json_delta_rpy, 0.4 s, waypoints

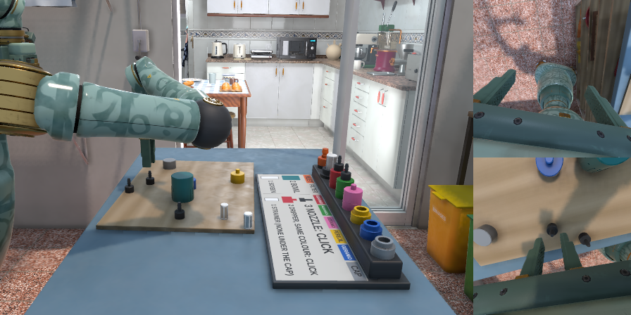R 473 -228 73, 0 1 -100, -97 -25 -1, 26. L 440 130 231, 0 0 -100, 0 -100 0, 110. Base. Camera -382 -745 384, 91 30 -30, 32 -95 1

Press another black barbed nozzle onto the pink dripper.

{"right": {"position": {"x": -0.4, "y": -0.5, "z": -6.2}, "rotation": {"roll": 0.1, "pitch": -0.1, "yaw": 0.0}}, "left": {"position": {"x": -0.1, "y": 0.0, "z": 0.0}}, "base": {"forward": 0.1, "left": 0.0, "turn_left": 0.0}}
